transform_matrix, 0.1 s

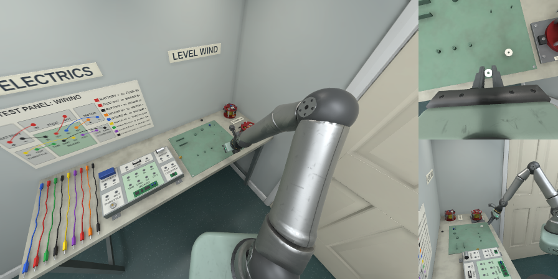R 579 64 72, 47 26 -84, 48 -88 0, 15. Head 2 45. Camera 13 153 719, 70 3 -71, 4 -100 0
matrix: 0.737 0.482 0.474 0.579 0.406 -0.876 0.261 0.064 0.541 0.000 -0.841 0.072; gripper: 0.015
head: 0.038 0.792

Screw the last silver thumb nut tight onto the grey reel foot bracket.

matrix: 0.726 0.501 0.471 0.623 0.421 -0.865 0.272 0.037 0.544 0.001 -0.839 0.087; gripper: 0.000
